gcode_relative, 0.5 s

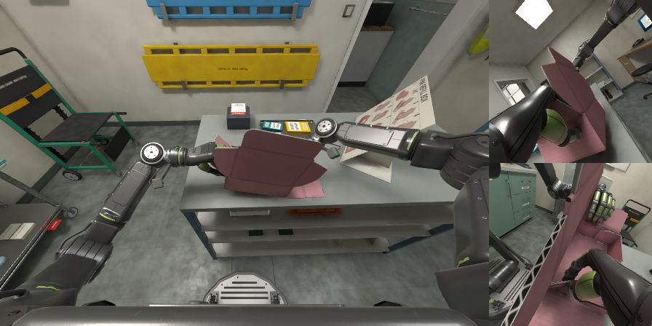R 437 -136 902, -30 8 -95, 4 100 7, 0, tips 10 39 123, 23 45 122, 9 53 123, -10 43 56, -22 42 51. L 435 54 974, 4 -71 -70, -6 70 -71, 33, tips 16 -19 125, 21 -67 125, 4 -68 125, -12 -66 122, -28 -67 109. Base. Head 0 49. Camera 97 2 1389, 66 0 -75, 0 -100 0

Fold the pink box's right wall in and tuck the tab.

T1 G91 G1 X1.0 Y-1.2 Z7.4 A0.2 B-0.3 C0.1 S0.0
T2 G91 G1 X14.3 Y28.4 Z-4.7 A5.8 B0.5 C-2.9 S29.7
T2 M100 (thumb) -0.6 2.5 0.0
T2 M100 (index) 0.0 -2.2 0.0
T2 M100 (middle) 0.0 -2.8 0.2
T2 M100 (ring) 0.0 -3.4 0.0
T2 M100 (little) 0.0 -3.0 0.0
